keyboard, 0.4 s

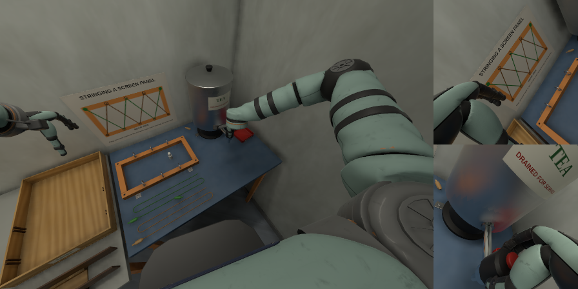R 73 517 488, 1 100 1, 6 -1 100, 34, tips 13 15 105, 20 62 105, 4 62 105. L -412 315 265, 0 100 0, 30 0 -95, 81, tips 13 10 103, 18 -89 104, 3 -90 105. Head -17 49. Camera 671, 1 78 62, 100 -2 0

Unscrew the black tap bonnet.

R> f1 s1 k1 q42 x15
